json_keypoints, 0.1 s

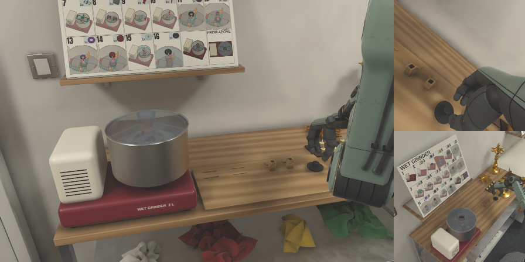R 182 -550 71, 0 0 -100, 68 -73 0, 30, tips 20 32 148, 31 80 150, 8 81 150, -13 48 80. Base. Camera 115 381 562, 45 -78 -43, -87 -49 -3
{"arm": {"points": [182.9, -549.7, 190.9, 165.4, -531.7, 70.9, 199.5, -568.2, 70.8], "thumb": [19.7, 31.6, 148.2], "index": [30.7, 80.2, 149.6], "middle": [8.2, 80.8, 149.6], "ring": [-13.4, 48.3, 79.5]}, "base": [0.0, 0.0, 0.000]}

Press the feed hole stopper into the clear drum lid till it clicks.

{"arm": {"points": [183.1, -549.8, 190.9, 165.5, -531.7, 70.9, 199.9, -568.4, 70.8], "thumb": [19.9, 31.2, 148.2], "index": [30.7, 80.8, 149.8], "middle": [8.2, 81.0, 149.7], "ring": [-13.4, 48.4, 80.1]}}
